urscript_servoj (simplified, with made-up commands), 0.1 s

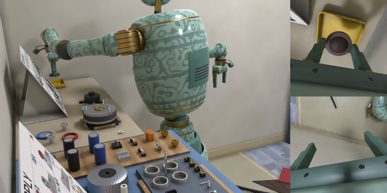R joints 57 22 123 126 83 131 -22, 35 -523 752, -2 -1 -100, 0 100 -1, 110. L joints 92 25 -65 54 113 -124 -50, 659 253 901, 0 0 -100, 88 -48 0, 57. Torso joints 236. Base. Camera -847 1225 1328, 62 -72 -32, -76 -64 -3
right: servoj([1.0011, 0.3795, 2.1428, 2.2027, 1.4512, 2.2817, -0.3890])
right: rq_move(0)
left: servoj([1.5971, 0.4327, -1.1396, 0.9350, 1.9760, -2.1677, -0.8791])
left: rq_move(122)
set_torso([0.236])
set_base([0.000, 0.000, 0.0000])

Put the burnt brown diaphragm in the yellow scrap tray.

left: servoj([1.5665, 0.4260, -1.1375, 0.9354, 1.9373, -2.1283, -0.8980])
left: rq_move(130)
